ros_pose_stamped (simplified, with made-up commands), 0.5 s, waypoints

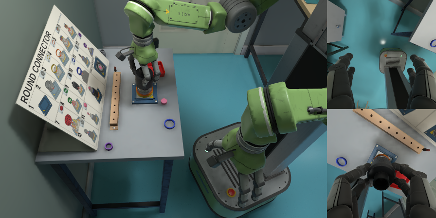R 464 -231 105, 0 0 -100, 19 -98 0, 45, tips 19 -31 146, 18 30 146, -18 30 146, -18 -30 146. L 404 201 176, 0 0 -100, 0 -100 0, 126, tips 18 74 147, 18 -74 147, -18 -74 147, -18 74 147. Base. Camera 667 343 749, -26 -52 -81, -92 40 4
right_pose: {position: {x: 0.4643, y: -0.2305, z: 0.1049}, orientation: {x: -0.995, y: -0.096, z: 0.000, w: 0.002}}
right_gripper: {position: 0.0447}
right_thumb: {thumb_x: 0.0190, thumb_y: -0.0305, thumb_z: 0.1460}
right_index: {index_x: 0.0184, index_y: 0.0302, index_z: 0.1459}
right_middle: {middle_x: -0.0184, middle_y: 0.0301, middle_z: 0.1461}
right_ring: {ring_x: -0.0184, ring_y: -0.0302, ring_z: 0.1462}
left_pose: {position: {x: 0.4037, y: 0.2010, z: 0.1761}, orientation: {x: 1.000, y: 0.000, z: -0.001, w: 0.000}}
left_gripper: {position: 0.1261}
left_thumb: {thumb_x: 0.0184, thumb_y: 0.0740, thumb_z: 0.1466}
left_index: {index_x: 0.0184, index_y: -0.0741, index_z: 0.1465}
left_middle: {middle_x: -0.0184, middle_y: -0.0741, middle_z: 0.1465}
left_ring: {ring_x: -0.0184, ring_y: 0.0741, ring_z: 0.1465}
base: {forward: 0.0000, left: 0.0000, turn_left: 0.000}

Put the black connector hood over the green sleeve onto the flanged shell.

right_pose: {position: {x: 0.4643, y: -0.2305, z: 0.0749}, orientation: {x: -0.995, y: -0.096, z: -0.001, w: 0.002}}
right_gripper: {position: 0.0298}
right_thumb: {thumb_x: 0.0186, thumb_y: -0.0051, thumb_z: 0.1376}
right_index: {index_x: 0.0184, index_y: -0.0046, index_z: 0.1320}
right_middle: {middle_x: -0.0184, middle_y: -0.0055, middle_z: 0.1318}
right_ring: {ring_x: -0.0184, ring_y: 0.0047, ring_z: 0.1325}
left_pose: {position: {x: 0.4035, y: 0.2015, z: 0.1764}, orientation: {x: 1.000, y: 0.000, z: 0.000, w: 0.000}}
base: {forward: 0.0004, left: 0.0004, turn_left: 0.000}
